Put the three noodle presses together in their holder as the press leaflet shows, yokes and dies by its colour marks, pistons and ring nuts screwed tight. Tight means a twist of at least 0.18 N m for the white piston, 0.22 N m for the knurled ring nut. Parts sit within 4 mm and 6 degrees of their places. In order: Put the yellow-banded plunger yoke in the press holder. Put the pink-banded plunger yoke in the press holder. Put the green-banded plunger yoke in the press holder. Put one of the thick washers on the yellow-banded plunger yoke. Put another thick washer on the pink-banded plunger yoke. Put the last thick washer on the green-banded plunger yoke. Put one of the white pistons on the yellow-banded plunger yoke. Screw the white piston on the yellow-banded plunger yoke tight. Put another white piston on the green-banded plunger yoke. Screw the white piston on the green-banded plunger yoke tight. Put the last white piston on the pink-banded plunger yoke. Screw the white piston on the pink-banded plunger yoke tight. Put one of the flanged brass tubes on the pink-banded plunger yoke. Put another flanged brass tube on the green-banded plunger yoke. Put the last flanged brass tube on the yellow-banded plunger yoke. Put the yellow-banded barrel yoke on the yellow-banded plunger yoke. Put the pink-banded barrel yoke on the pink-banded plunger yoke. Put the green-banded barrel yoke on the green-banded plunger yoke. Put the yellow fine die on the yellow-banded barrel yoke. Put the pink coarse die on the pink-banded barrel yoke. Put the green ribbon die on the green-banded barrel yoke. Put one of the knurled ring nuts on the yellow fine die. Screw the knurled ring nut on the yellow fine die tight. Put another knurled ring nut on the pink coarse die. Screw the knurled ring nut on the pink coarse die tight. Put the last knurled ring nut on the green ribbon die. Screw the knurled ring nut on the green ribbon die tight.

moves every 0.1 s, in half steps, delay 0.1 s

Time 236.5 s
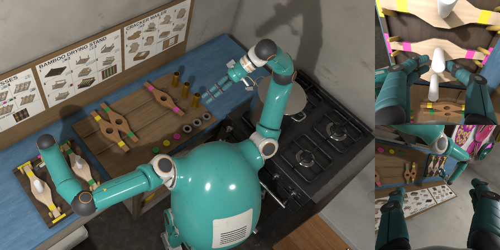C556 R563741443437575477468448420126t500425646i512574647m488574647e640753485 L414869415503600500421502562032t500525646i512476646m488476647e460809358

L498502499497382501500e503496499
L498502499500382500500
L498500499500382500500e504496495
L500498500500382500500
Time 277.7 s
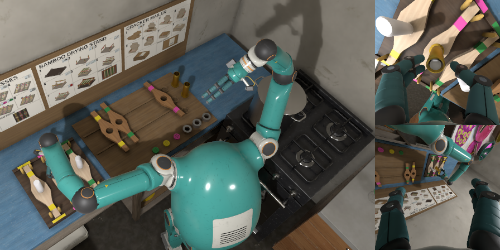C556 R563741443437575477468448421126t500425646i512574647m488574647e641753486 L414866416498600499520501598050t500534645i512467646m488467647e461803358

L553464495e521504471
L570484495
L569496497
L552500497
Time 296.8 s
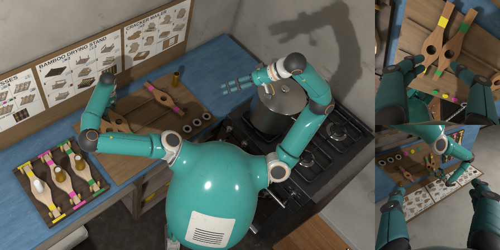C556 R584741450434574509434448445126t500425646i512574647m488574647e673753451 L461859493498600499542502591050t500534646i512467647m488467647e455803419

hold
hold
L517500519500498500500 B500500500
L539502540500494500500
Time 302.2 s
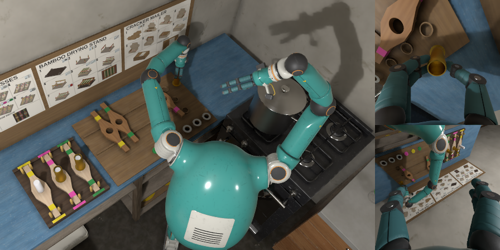C556 R585741450434574510434448446126t500425646i512574647m488574647e674753450 L542868572499600500500500600028t500523645i512478647m488479647e507810509

L524482413t500483494i500514495m500512496e449476472
L520490428i500515495m500513495e464478478
L514494449
L506496475t500482494
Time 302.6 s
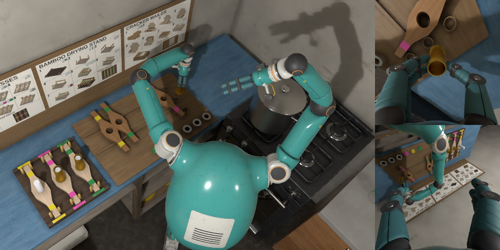C556 R585741450434574510434448446126t500425646i512574647m488574647e674753450 L547864555500600501501499600027t500523645i512478647m488479646e495805502

L503498491
hold
hold
hold
B500500507
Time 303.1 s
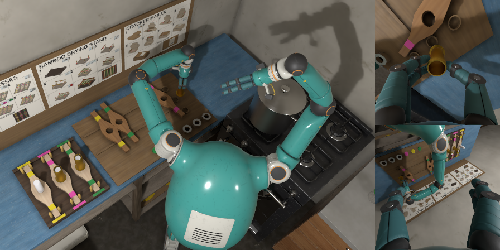C556 R585741450434575510434448446126t500425646i512574647m488574647e674753450 L547864553500600500501500600027t500523645i512478647m488479646e494804501

B500500520
B500500534
B500500546
B500500557
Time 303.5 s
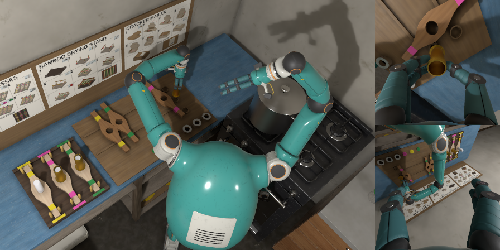C556 R582741449434574506437448442126t500425646i512574647m488574647e671753455 L539864551500600500495500600027t500523645i512478647m488479646e489804496

B500500565
B500500570
B500500573
B500500571
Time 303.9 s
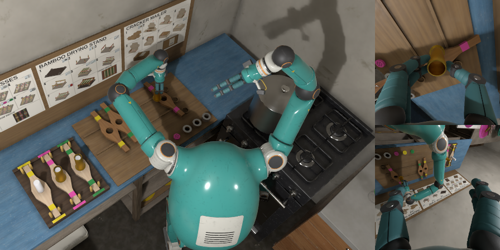C556 R573741448434575493449448431126t500425646i512574647m488574647e659753470 L511864539500600500476500597027t500523645i512478647m488479646e473804475

B500500568
B500500562
B500500553
B500500542
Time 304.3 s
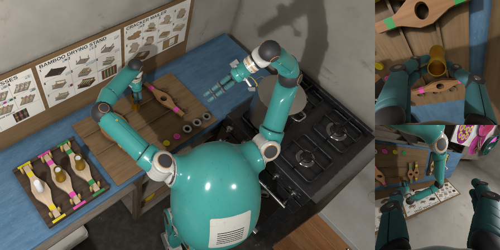C556 R564741444437575479465448422126t500425646i512574647m488574647e644753483 L485864520500600500456500590027t500523645i512478647m488479646e460804450

B500500530
B500500516
hold
hold
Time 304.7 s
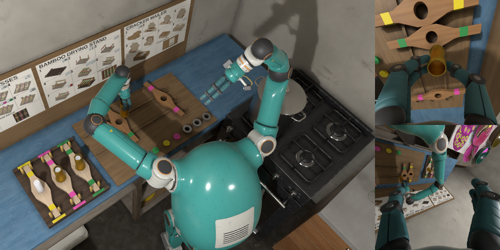C556 R561741441439575473473448419126t500425646i512574647m488574647e636753489 L474864509500600500447500585027t500523645i512478647m488479646e456804437

hold
hold
hold
L484492480
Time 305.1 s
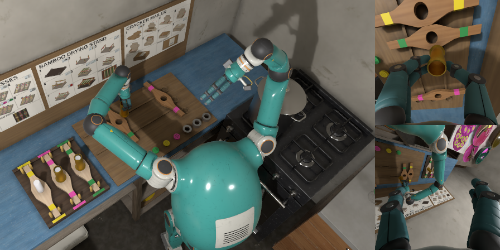C556 R561741441439575473473448419126t500425646i512574647m488574647e636753489 L474864509500600500448500585027t500523645i512478647m488479646e456804437

L469484459
L454478438
L446474426
L440470421
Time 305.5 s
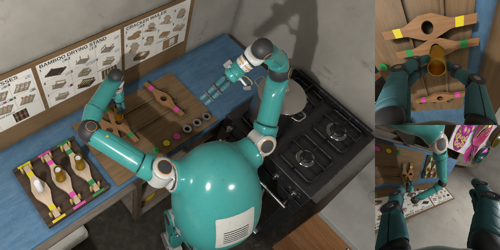C556 R561741441439574473473448419126t500425646i512574647m488574647e636753489 L467860499500600501447500585027t500523645i512478647m488479646e453803429

L439470418
L439470418
L440470421
L439470418
